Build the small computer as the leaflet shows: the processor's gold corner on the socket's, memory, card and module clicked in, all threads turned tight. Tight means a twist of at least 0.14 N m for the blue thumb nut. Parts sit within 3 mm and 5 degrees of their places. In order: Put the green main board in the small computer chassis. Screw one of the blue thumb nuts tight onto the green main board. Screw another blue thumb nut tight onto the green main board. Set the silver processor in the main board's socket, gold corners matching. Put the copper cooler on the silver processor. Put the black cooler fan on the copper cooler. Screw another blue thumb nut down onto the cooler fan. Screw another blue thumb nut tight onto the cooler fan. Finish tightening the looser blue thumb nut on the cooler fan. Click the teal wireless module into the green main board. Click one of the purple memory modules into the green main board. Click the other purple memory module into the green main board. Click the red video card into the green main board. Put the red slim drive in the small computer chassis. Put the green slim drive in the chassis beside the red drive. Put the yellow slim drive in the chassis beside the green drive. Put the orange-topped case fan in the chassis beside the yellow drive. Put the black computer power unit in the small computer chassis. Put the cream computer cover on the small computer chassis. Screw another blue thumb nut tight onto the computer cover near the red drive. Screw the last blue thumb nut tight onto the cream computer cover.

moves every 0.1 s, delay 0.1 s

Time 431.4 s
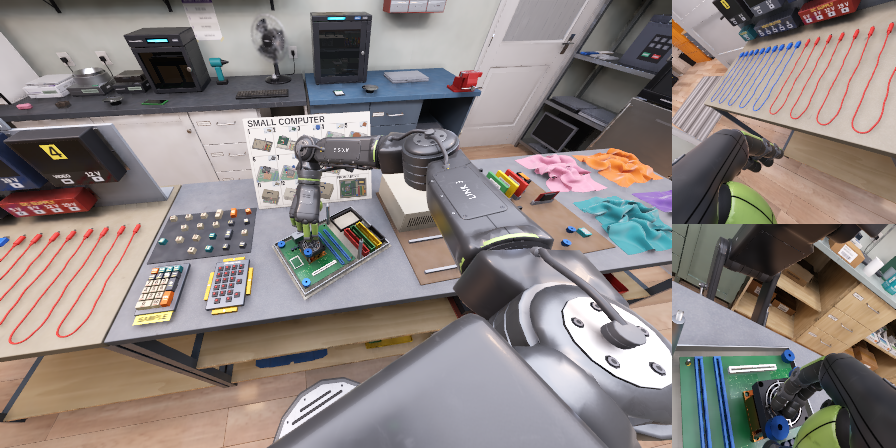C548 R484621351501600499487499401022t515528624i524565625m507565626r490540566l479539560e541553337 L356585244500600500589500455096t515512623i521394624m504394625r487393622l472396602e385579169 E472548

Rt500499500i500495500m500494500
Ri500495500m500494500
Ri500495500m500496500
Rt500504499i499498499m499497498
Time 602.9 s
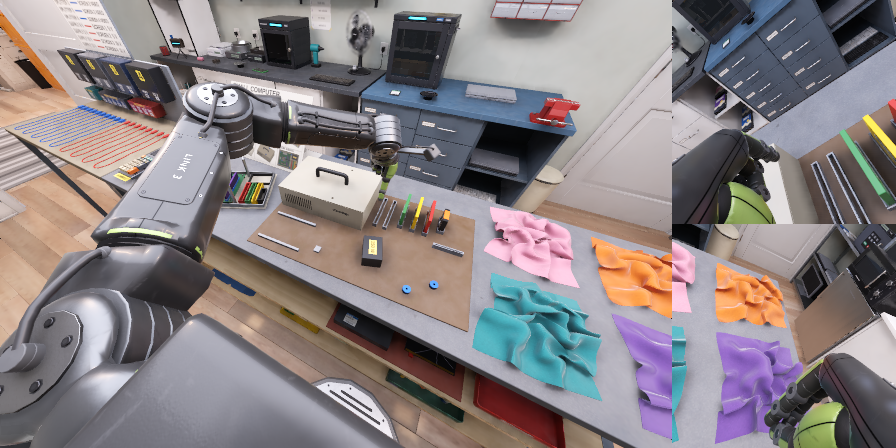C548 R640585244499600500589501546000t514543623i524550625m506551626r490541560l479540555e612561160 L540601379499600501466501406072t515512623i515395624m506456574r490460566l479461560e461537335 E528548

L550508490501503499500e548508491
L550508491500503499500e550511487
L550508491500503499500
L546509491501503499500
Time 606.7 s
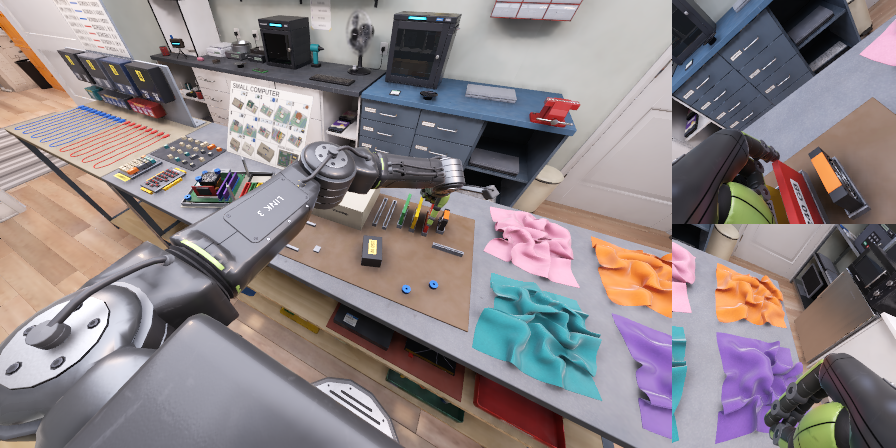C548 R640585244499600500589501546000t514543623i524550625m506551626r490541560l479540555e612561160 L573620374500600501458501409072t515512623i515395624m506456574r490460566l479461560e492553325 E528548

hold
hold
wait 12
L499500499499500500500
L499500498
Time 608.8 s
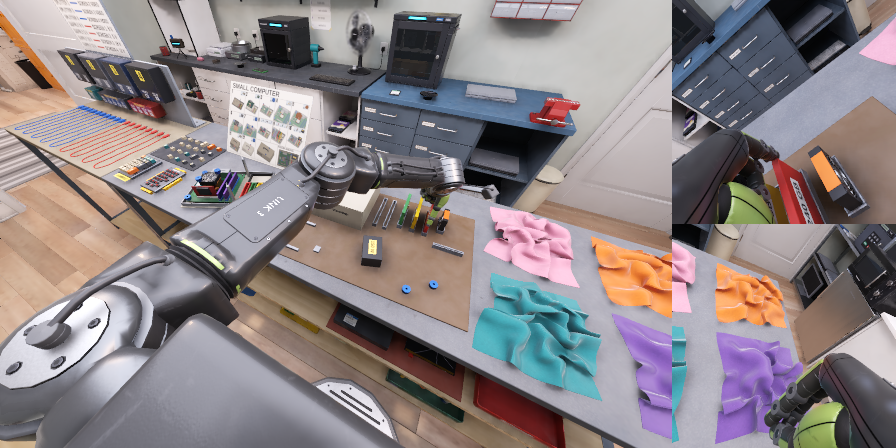C548 R640585244499600500589501546000t514543623i524550625m506551626r490541560l479540555e612561160 L573620374500600501458500409070t515510623i515394624m506456574r490460566l479461560e492553325 E528548

Lt499495501
Lt499493502i500510503m500500499r500500499l500500499
Lt500487503i500517505m500500497r500500497l500500497
Lt501480503i501521505
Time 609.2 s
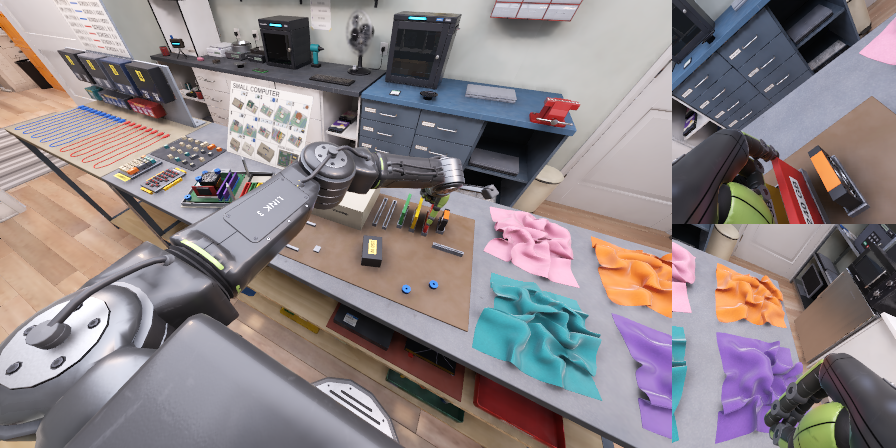C548 R640585244499600500589501546000t514543623i524550625m506551626r490541560l479540555e612561160 L573620374500600501458501409067t515507624i515395624m506456573r490460565l479461559e492553325 E528548

Lm500500497r500500497l501500497
Lt501479502m500500497r500500497l501499497
Li500518504m500500497
Lm500500497r500500497l500500498
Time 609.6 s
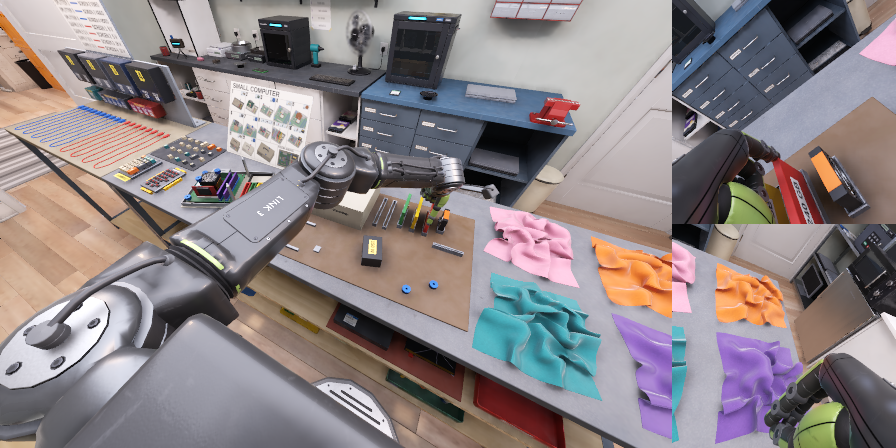C548 R640585244499600500589501546000t514543623i524550625m506551626r490541560l479540555e612561160 L573620374500600501458501409066t515507624i515395624m506456568r490460561l479460555e492553325 E528548

Lm500500497l500500498
L498498500m500500497r500499497l500500498
L498494500
L499488499m500500497r500499498l500499498
L499482499e501488500
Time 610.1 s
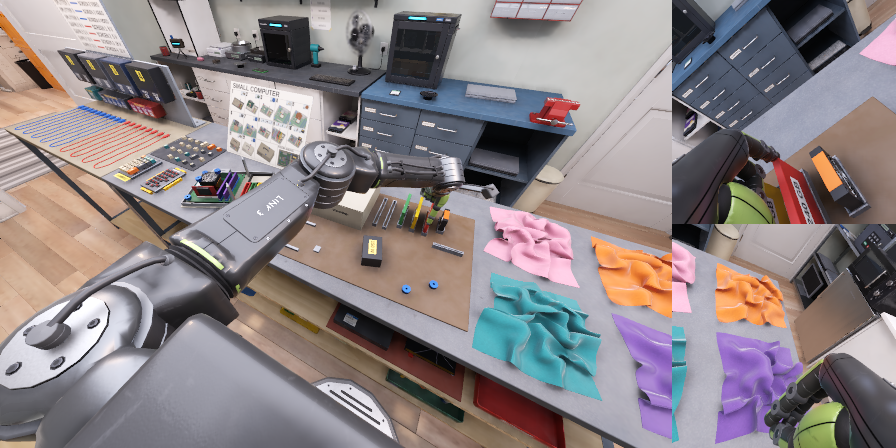C548 R640585244499600500589501546000t514543623i524550625m506551626r490541560l479540555e612561160 L573619374500600500458500409066t515506624i515395624m506456565r490459558l479460552e491552325 E528548

L498474499
L498462500500499500500m500499499r499499499l500499499
L497453500
L496449499
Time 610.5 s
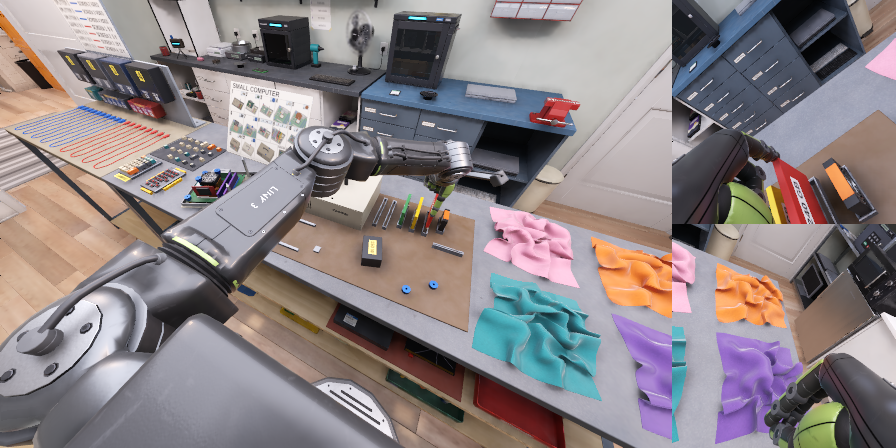C548 R640585244499600500589501546000t514543623i524550625m506551626r490541560l479540555e612561160 L573606374500600501459501409066t515506624i515395624m506455563r490458556l478459551e490543326 E528548

L488451501e489472502
L475459505500498500500
L461471509500497500500
L452485510499497500500t501481502r500499500
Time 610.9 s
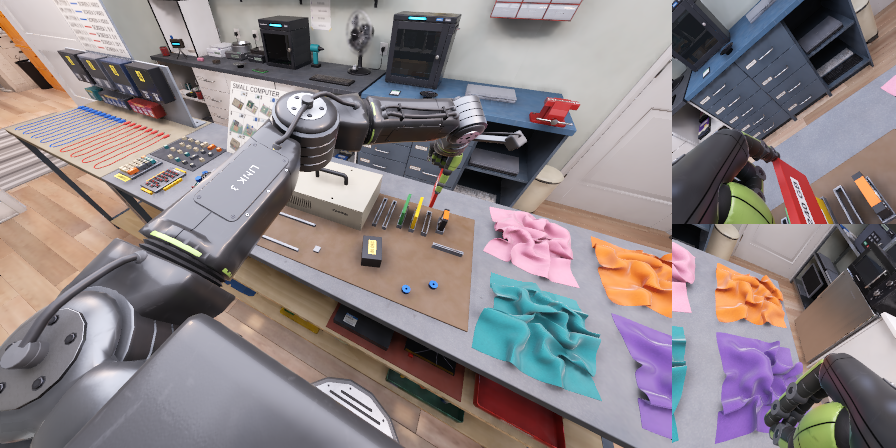C548 R640586244499600500589501546000t514543623i524550625m506551626r490541560l479540555e612561160 L566586376500600501461501408066t515506624i515395624m506455562r490458556l478458551e479532330 E528548

L448494511499497500500
L448498511500496500500e457493509
L449499511500496500500e457493505
L449499511499496500500
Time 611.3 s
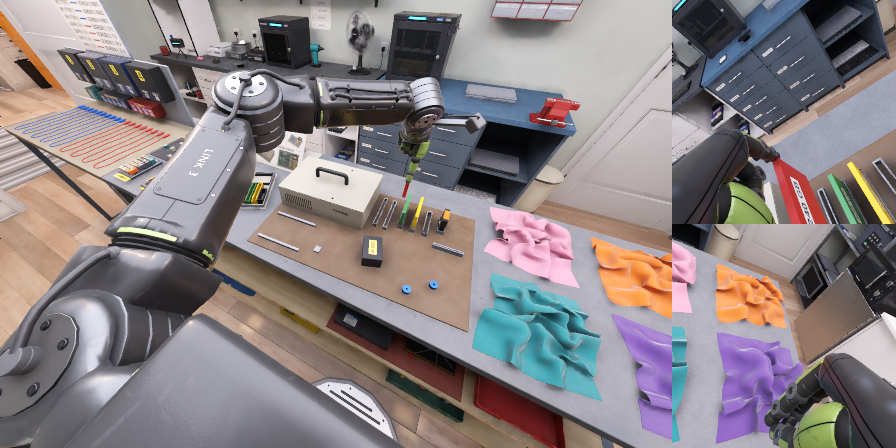C548 R640586244500600500589501546000t514543623i524550625m506551626r490541560l479540555e612561160 L544584380500600501466501406066t516506624i515395624m506455562r490457556l478458550e459530334 E528548

L449499511499497501500
L448499511500497501500
L448499511500496500500e459500496
L448499512499496500500e461500494
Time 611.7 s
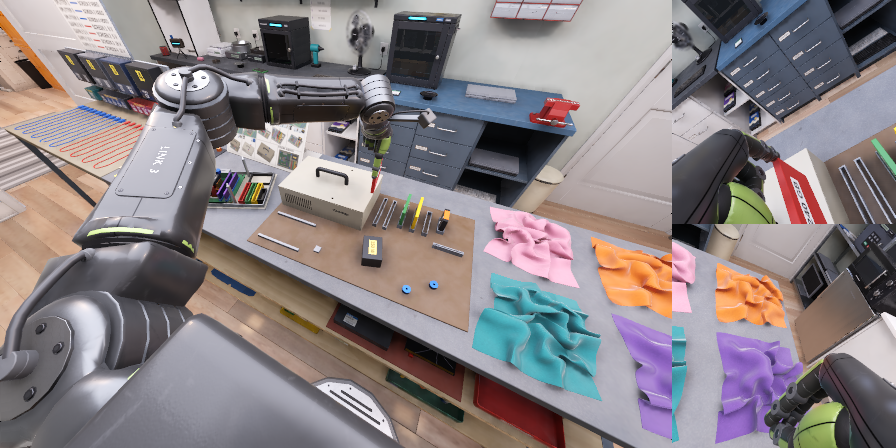C548 R640586244499600500589501546000t514543623i524550625m506551626r490541560l479540555e612561160 L521584385500600501471501404066t516506624i515395624m506455562r490457556l478458550e440530333 E528548

L448499511499497500500e461503492
L448499511500496500500e463505491
L449499511500496500500e466506490
L448499511500496500500e467506488
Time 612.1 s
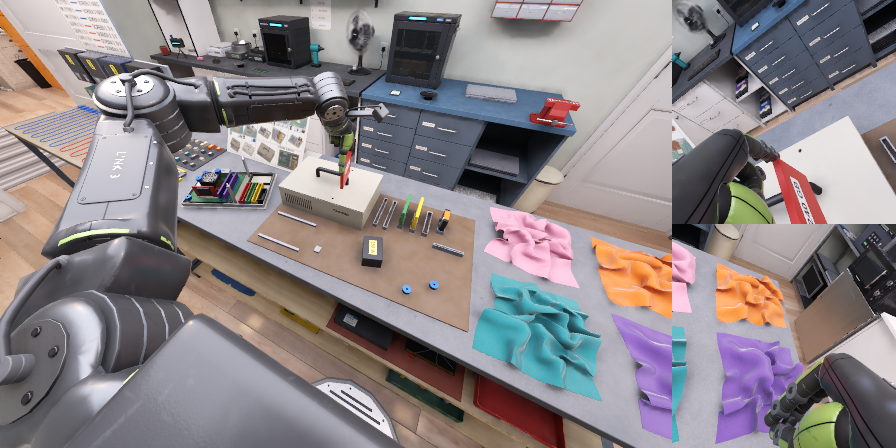C548 R640586244499600500589501546000t514543623i524550625m506551626r490541560l479540555e613561160 L499584390500600500477500403066t516506624i515395624m506455562r490457556l478458550e423532329 E528548

L449500511500497500500e469507487
L449499511500497501500e472507487
L449499511500496500500e473508486
L450502511499496500500e476508486
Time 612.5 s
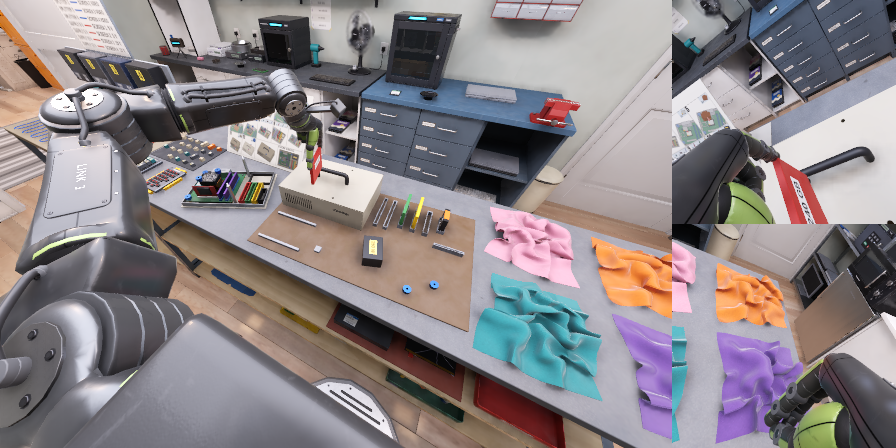C548 R640585244500600500589501546000t514543623i524550625m506551626r490541560l479540555e613561160 L476584396500600500482500402066t516506624i515395624m506455562r490457556l478458550e410535323 E528548

L450505511500496500500e478508486
L450508510500496500500
L451512510500497500500
L451516510500497500500
